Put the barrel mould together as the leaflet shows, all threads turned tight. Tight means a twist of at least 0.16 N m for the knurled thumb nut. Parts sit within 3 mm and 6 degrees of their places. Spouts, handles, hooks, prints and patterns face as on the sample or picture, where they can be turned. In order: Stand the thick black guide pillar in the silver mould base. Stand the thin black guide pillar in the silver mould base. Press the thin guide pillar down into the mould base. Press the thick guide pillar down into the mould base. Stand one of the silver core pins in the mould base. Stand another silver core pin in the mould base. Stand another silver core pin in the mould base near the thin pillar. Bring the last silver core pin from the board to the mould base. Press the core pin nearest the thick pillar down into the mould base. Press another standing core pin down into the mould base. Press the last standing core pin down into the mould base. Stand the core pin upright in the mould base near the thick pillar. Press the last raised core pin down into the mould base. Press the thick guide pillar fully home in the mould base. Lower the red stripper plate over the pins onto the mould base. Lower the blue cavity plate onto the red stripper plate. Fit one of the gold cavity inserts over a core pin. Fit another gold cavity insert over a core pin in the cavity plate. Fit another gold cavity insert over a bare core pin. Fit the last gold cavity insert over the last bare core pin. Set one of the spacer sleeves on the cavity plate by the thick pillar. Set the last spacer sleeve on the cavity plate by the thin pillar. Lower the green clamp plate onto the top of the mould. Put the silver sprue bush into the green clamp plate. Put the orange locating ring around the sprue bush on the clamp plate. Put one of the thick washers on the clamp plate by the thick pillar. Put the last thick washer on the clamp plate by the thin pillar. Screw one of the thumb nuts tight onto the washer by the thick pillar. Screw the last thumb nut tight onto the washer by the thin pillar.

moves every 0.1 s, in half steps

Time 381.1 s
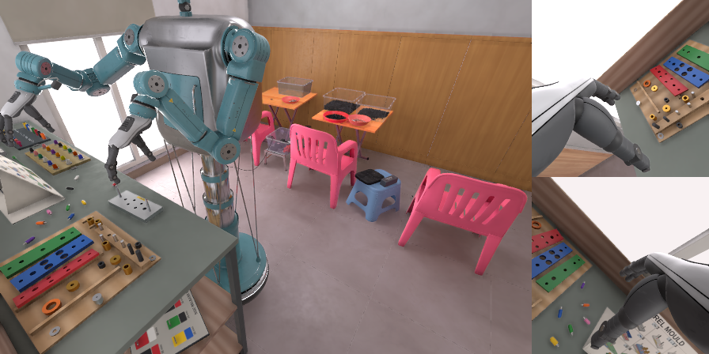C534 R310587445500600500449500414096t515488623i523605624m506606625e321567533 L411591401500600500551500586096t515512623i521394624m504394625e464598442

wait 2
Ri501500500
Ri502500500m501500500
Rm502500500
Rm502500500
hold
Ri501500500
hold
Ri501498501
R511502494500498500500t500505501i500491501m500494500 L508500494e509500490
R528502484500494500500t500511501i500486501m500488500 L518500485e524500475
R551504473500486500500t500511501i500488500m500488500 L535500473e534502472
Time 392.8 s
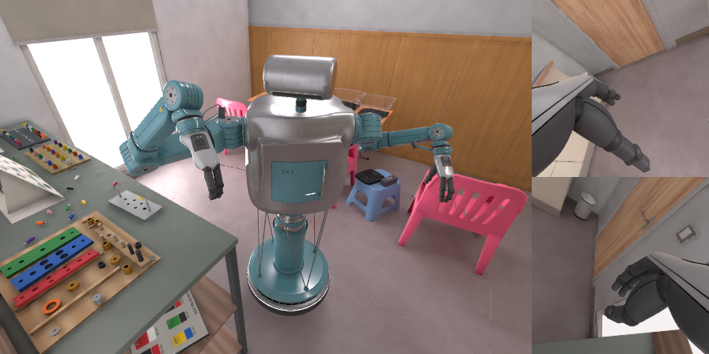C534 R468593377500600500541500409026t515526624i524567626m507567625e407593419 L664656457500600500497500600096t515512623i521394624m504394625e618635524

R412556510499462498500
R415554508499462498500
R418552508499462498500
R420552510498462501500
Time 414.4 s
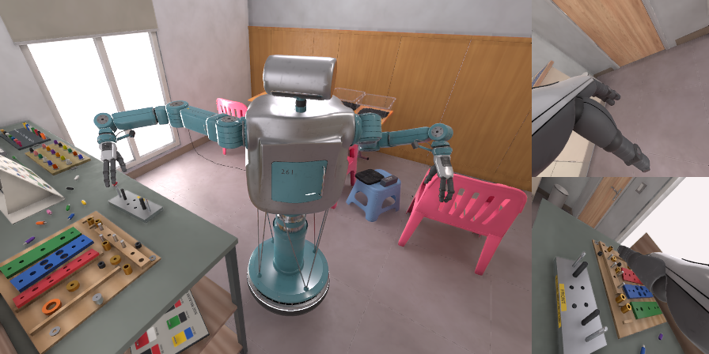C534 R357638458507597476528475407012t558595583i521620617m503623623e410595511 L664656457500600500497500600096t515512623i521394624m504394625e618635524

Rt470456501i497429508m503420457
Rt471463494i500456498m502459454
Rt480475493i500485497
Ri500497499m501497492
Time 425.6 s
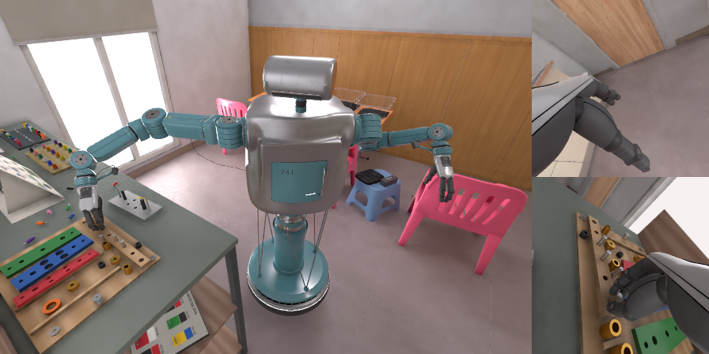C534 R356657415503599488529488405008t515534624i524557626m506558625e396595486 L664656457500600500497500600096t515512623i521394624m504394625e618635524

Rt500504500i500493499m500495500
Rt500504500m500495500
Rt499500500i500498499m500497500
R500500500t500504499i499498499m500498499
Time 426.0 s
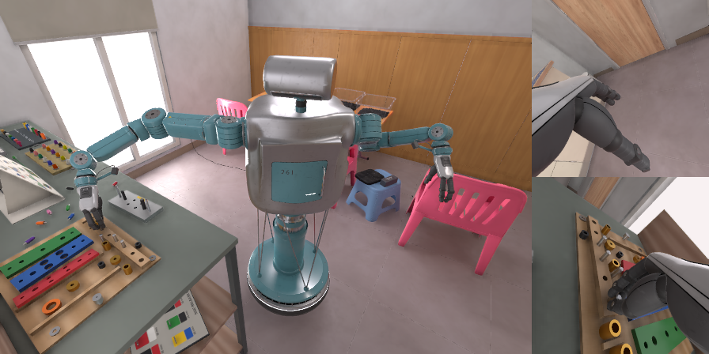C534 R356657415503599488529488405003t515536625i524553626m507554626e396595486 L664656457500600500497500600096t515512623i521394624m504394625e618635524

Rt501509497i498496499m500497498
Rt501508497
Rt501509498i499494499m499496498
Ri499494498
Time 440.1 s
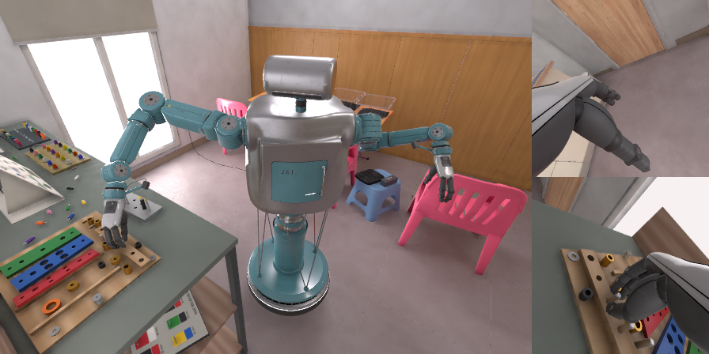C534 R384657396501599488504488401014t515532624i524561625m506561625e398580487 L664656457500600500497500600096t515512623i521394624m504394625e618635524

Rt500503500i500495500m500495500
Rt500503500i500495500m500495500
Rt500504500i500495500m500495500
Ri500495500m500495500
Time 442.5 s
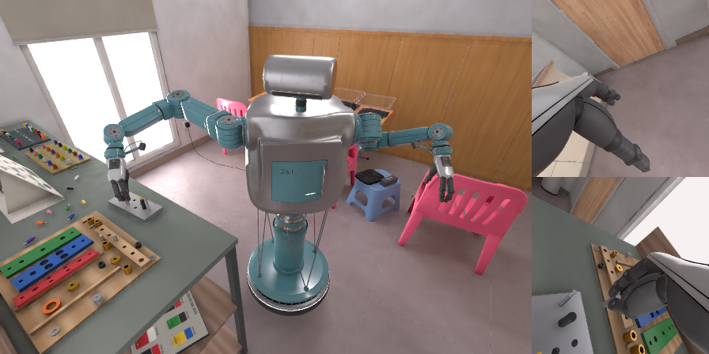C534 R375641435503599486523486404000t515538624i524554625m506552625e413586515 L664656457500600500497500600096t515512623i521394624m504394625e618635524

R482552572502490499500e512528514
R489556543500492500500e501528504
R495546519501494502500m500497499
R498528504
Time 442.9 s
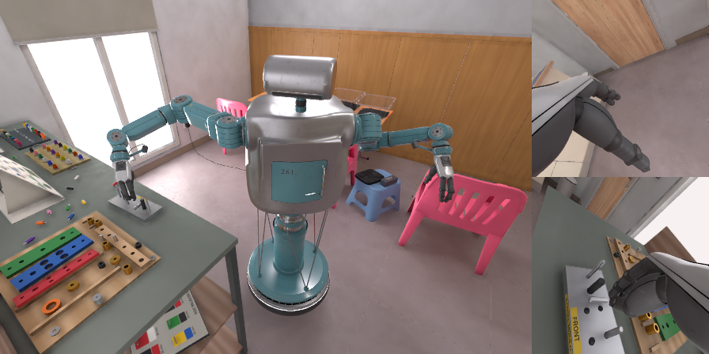C534 R372652446504599486529485405000t515542623i523551624m506550624e414592516 L664655457500600500497500600096t515512623i521394624m504394625e618635524

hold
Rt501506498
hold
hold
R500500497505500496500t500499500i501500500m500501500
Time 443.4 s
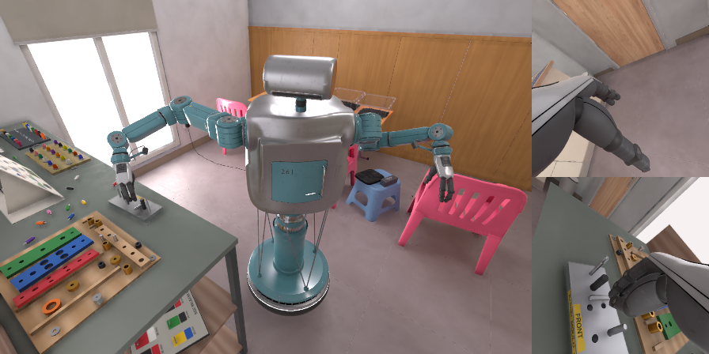C534 R372653446504599487529486405000t515542623i523551624m506549624e414592516 L664656457500600500497500600096t515512623i521394624m504394625e618635524

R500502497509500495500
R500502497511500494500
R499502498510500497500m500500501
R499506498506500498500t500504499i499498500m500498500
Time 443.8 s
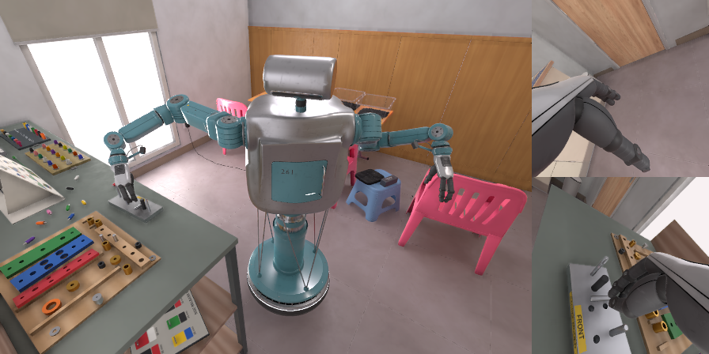C534 R372653445507600494529492405000t515540623i524551624m506550624e412590513 L664656457500600500497500600096t515512623i521394624m504394625e618635524

R500510500t501508498i499496499m500497499
R500514500
R500514500t500500501i500499500m501500500
R500510500t500499500
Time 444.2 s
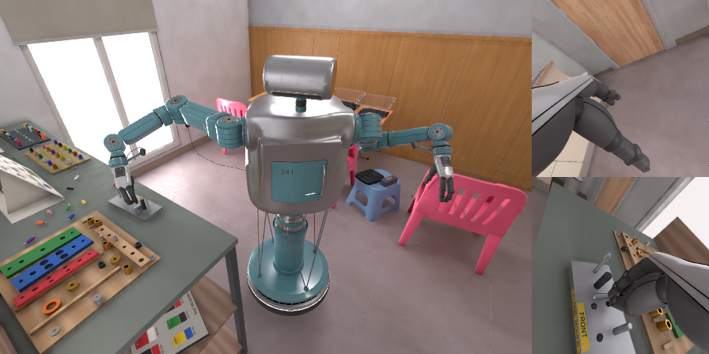C534 R372656445508600494529492405000t516542623i524551625m506550624e411591513 L664656457500600500497500600096t515512623i521394624m504394625e618635524

Rt500500499m500499500
Rt500502499i499498499
hold
hold
R497500487501500502500
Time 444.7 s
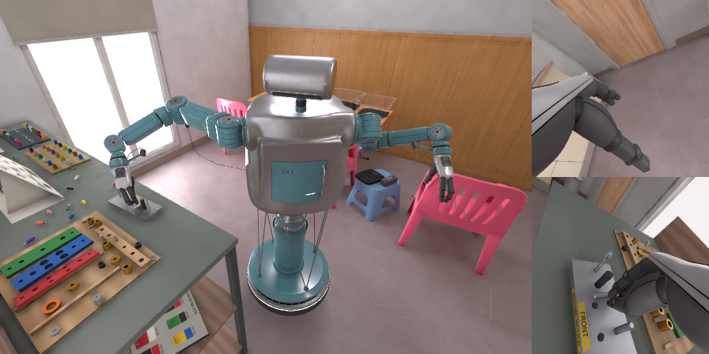C534 R372656445508600494529492405000t516541624i523551625m506550625e411591513 L664656457500600500497500600096t515512623i521394624m504394625e618635524

R494498474503500503500
R493498467504500505500
R493500467505500506500
R495506473505500506500
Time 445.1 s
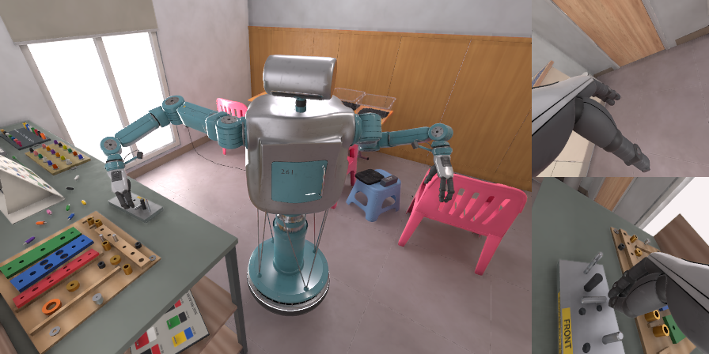C534 R371656439504600497529496404000t516541624i523551625m506550625e408590509 L664656457500600500497500600096t515512623i521394624m504394625e618635524

R498512478504500507500
R501516492502500506500
R505516503503500503500
R508510509501500502500
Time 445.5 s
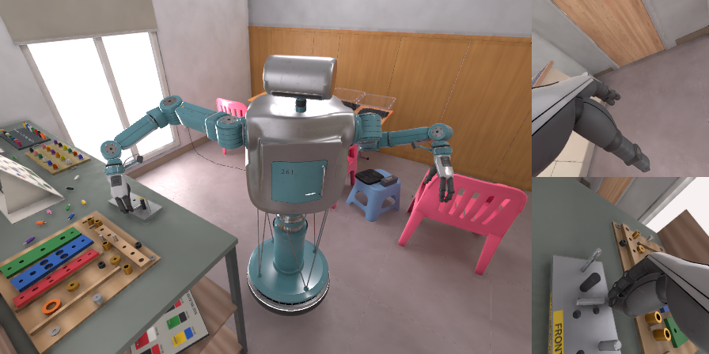C534 R371659437501600500529499404000t516541624i523551625m506550625e407590508 L664656457500600500497500600096t515512623i521394624m504394625e618635524

R506502511501500502500
R506500511
R506500511
R506500511
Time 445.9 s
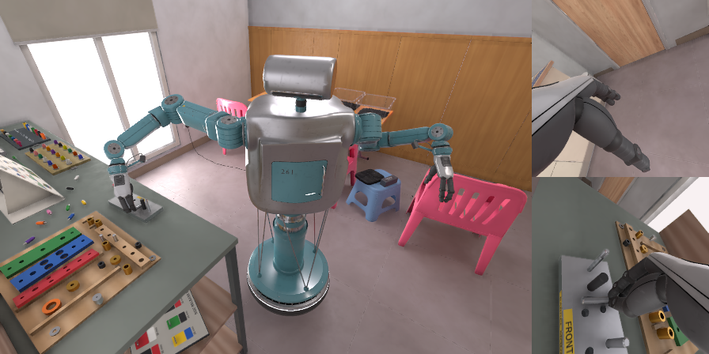C534 R372660439500600500529500404000t516541624i523551625m506550625e409589510 L664656457500600500497500600096t515512623i521394624m504394625e618635524

R508500509
R508500509
R506498508
R501488502
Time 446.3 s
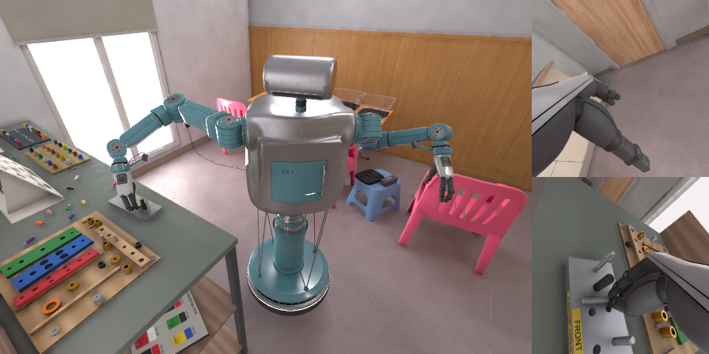C534 R374659441500600500529500404000t516541624i523551625m506550625e410589511 L664656457500600500497500600096t515512623i521394624m504394625e618635524

R497474497
R496456495
R499444498500496500500
R501446502500484500500
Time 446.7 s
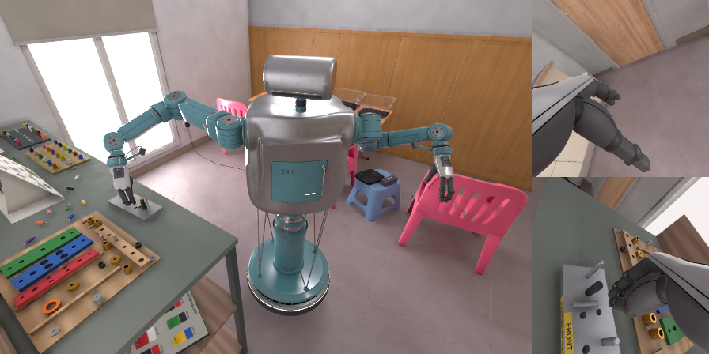C534 R373651441500600500531500405000t516541624i523551625m506550625e411586512 L664656457500600500497500600096t515512623i521394624m504394625e618635524

R501454502500472500500
R503464503500466500500
R506470508500464500500
R510474515500464500500
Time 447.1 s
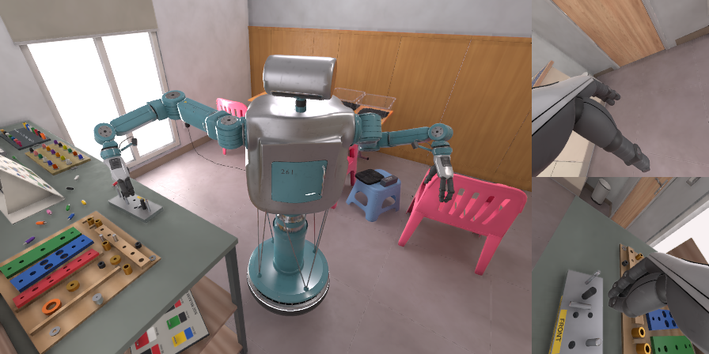C534 R374643442500600500551500414000t516541624i523551625m506550625e409585509 L664656457500600500497500600096t515512623i521394624m504394625e618635524

R514480520500464500500
R518484522500464500500
R519488523502466499500
R520492525502468499500e503490500
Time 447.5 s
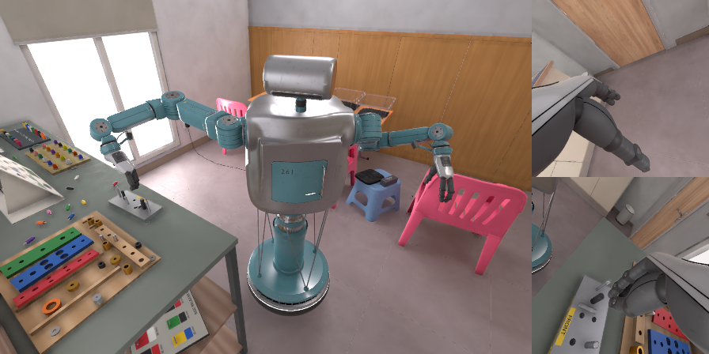C534 R377639446499600500570500428000t516541624i523551625m506550625e408585509 L664656457500600500497500600096t515512623i521394624m504394625e618635524

R519494526500472500500
R511496517500482500500
R505498506
hold
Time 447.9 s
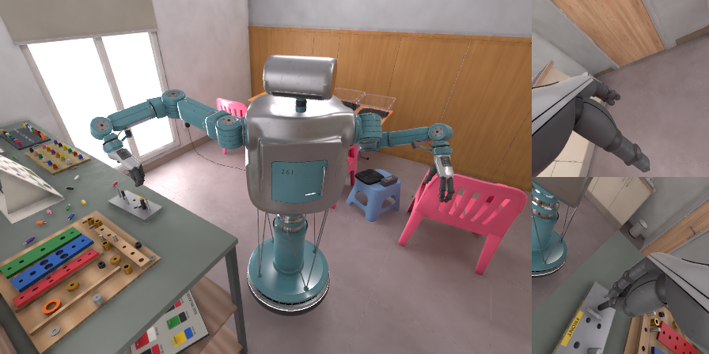C534 R380638450500600500581500441000t516541624i523551625m506550625e409584509 L664656457500600500497500600096t515512623i521394624m504394625e618635524

R500500500
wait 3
R502502499
hold
hold
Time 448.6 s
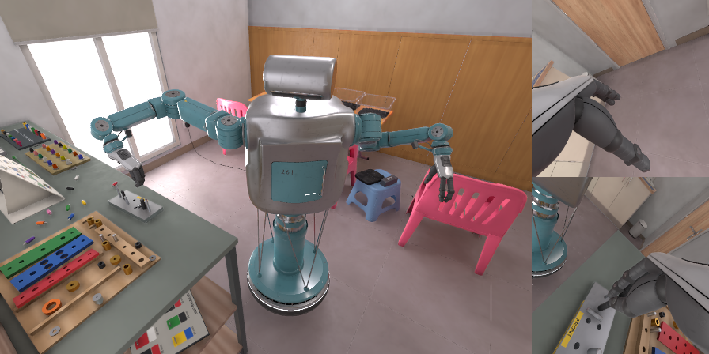C534 R380638450500600500581500441000t516541624i523551625m506550625e409584509 L664656457500600500497500600096t515512623i521394624m504394625e618635524

hold
Rt500501500i501501501
Rt499489503i502514504m499493492
Rt500475504i501531504m498488475
Rt499461502i495544500m499491460
Rt500457497i492540496m500501459
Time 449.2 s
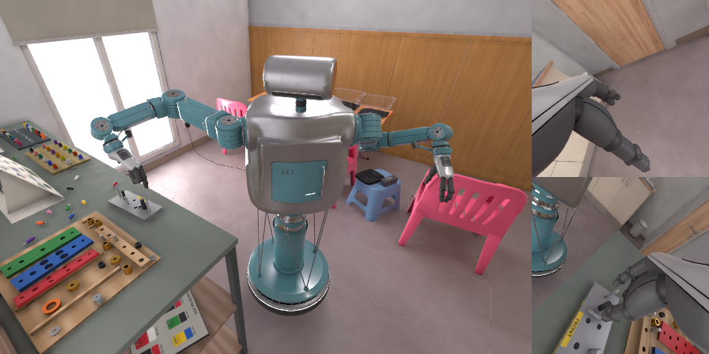C534 R380638450500600500581500441023t515520628i525578629m504538601e409584509 L664656457500600500497500600096t515512623i521394624m504394625e618635524

Ri493526495
Rt500482496i494513496m502504489
Rm501501497
hold
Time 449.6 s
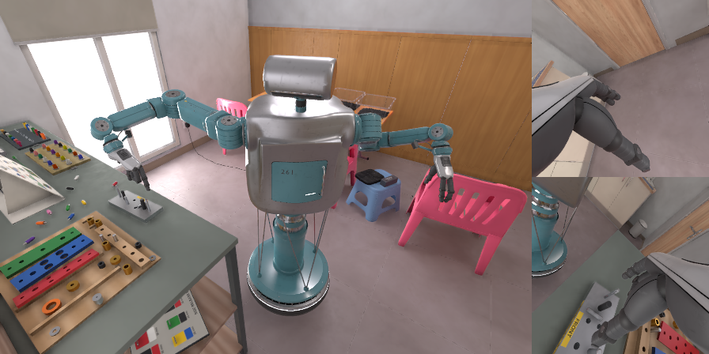C534 R380638450500600500581500441071t515488623i515605624m506543574e409584509 L664656457500600500497500600096t515512623i521394624m504394625e618635524

hold
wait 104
R489506506497514497500
R481514511496528495500
R476518512496536495500
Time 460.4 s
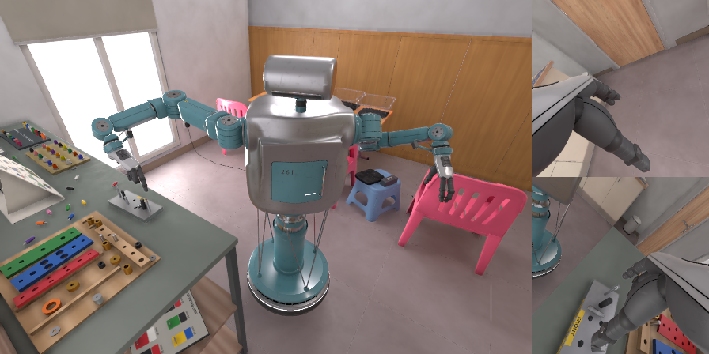C534 R378639451501600499575498433071t515488623i515605624m506543574e410585510 L664656457500600500497500600096t515512623i521394624m504394625e618635524

R479518512496536495500
R482518510495538497500
R483518511495538497500
R485516510495536497500
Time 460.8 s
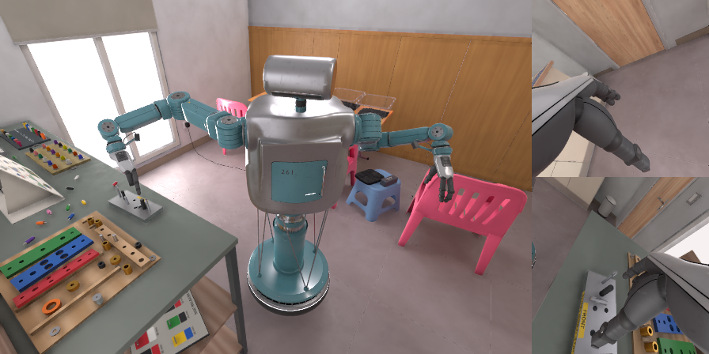C534 R375643453504600494553493416071t515488623i515605624m506543574e413587515 L664656457500600500497500600096t515512623i521394624m504394625e618635524

R486516509495536497500
R488520507493538498500
R489524506493538498500
R491532505493532498500e517508517
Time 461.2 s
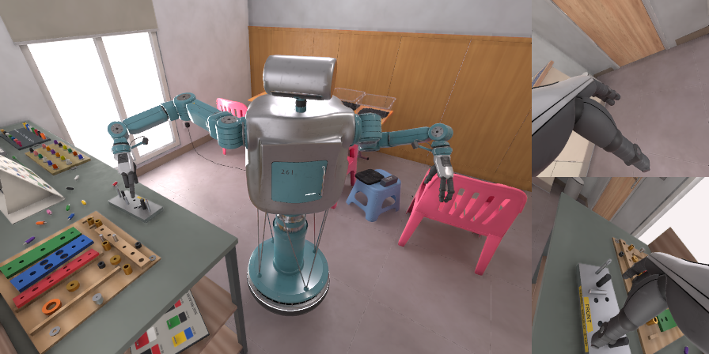C534 R372647454504599490531489406071t515488623i515605624m506543574e418590520 L664656457500600500497500600096t515512623i521394624m504394625e618635524

R491542502494526499500e509490508
R496552501497516500500e500494500
R500556503
R503544503
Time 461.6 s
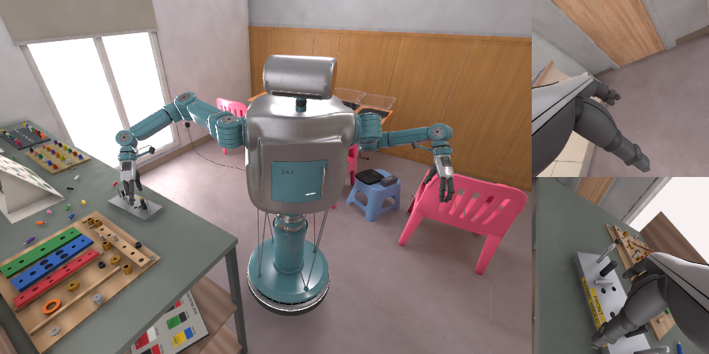C534 R371656455503599486516486402071t515488623i515605624m506543574e418591520 L664656457500600500497500600096t515512623i521394624m504394625e618635524

R505528506
R506512508
R506504508
R505500509e504486502
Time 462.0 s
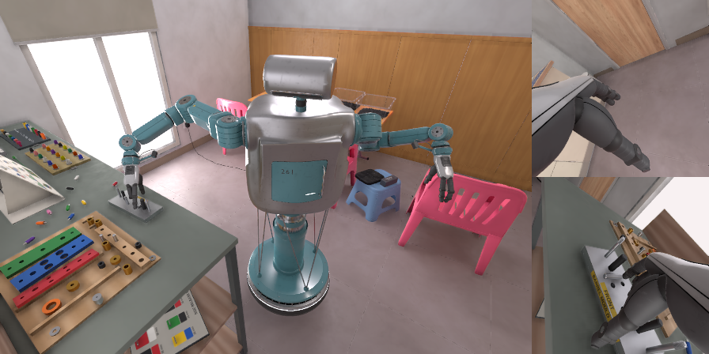C534 R372662456503599486516486402071t515488623i515605624m506543574e419593521 L664656457500600500497500600096t515512623i521394624m504394625e618635524

R506500511e503474500
R506500511e502474499
R506500511e502476499
R505500509e500478497
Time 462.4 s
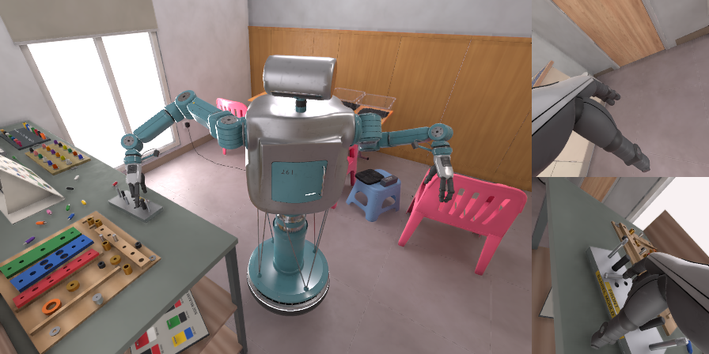C534 R373662458503599486516486402071t515488623i515605624m506543574e419588521 L664656457500600500497500600096t515512623i521394624m504394625e618635524

R505496509e500478497
R504486505e499472496
R501474502500498500500e499464493
R497464503503486500500
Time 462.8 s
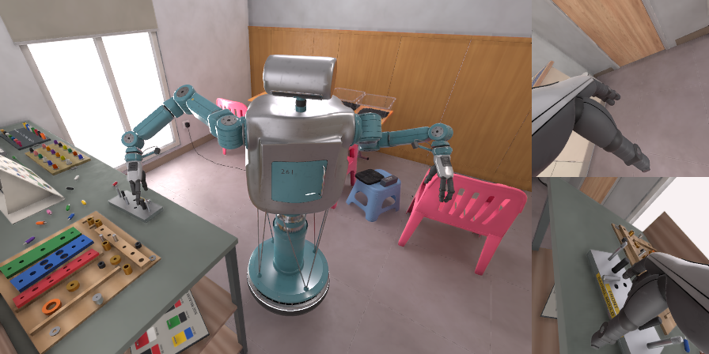C534 R374659460503599486516486402071t515488623i515605624m506543574e419582520 L664656457500600500497500600096t515512623i521394624m504394625e618635524

R495462504506476501500
R495474504503480500500e491498492
Re497506500
hold
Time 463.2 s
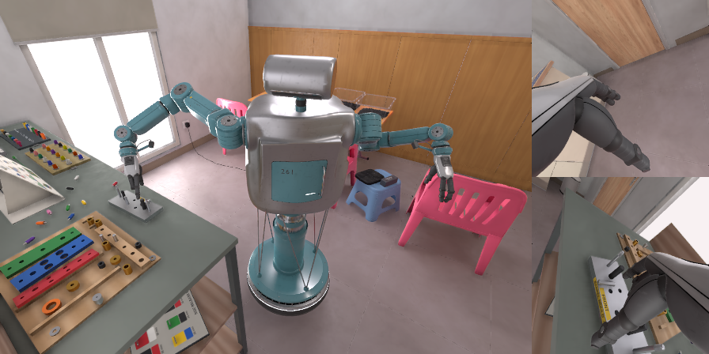C534 R373653460504599488528488405071t515488623i515605624m506543574e418580518 L664656457500600500497500600096t515512623i521394624m504394625e618635524

hold
R502488499503486500500t500504501i500496501
R504476499505470503500t500511501i500488501e486500486
R508478494505464503500t500515501i500483498e486508486
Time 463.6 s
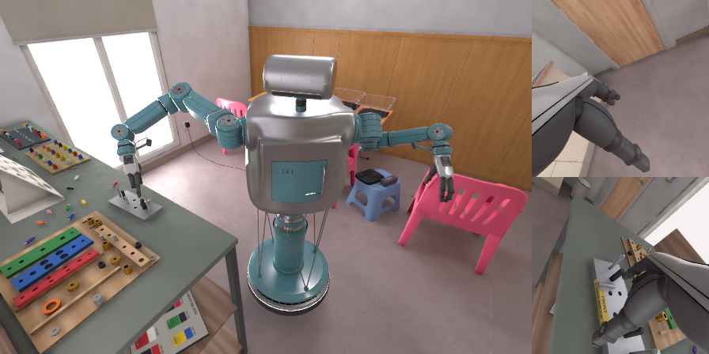C534 R374651460504599491538490408065t515492624i515601625m506543574e416580517 L664656457500600500497500600096t515512623i521394624m504394625e618635524

R512488490505464503500t500513497i500486494
R517494486505464503500t500511492i500487487
R520498483505462503500t501513483i501488485
R522500482505462503500t501510485i501489489
